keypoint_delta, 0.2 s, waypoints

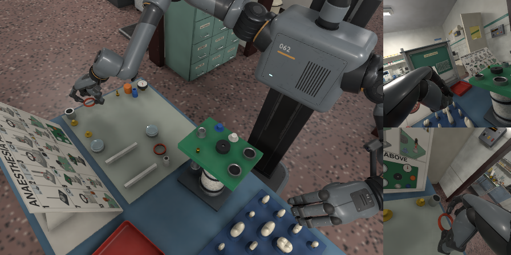R -336 680 657, 1 100 0, -98 1 22, 24, tips 17 19 108, 26 74 109, 6 44 66, -13 41 59. L 260 488 201, -55 82 15, 77 44 46, 0, tips 16 -38 123, 24 -49 124, 6 -50 124, -13 -51 121. Base. Camera 723, 6 77 63, 100 -7 0

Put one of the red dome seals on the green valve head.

R500500500496499502505499500t501503499i500496499m500500501r500500500 L500500500t500497499i500497500m500500499r499499500 B500500500
